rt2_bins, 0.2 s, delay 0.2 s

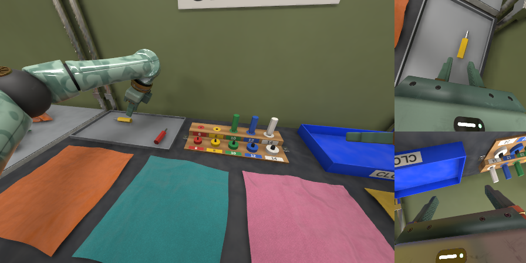R 645 -274 130, 74 34 -58, -37 93 8, 110. L 657 453 70, -6 55 -83, 96 25 10, 36. Base. Head 20 36. Camera 287 30 316, 76 28 -58, 34 -94 0

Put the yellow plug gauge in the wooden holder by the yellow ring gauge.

0 128 128 128 128 128 128 0 127 141 122 136 136 122 172 128 128 128 128 128
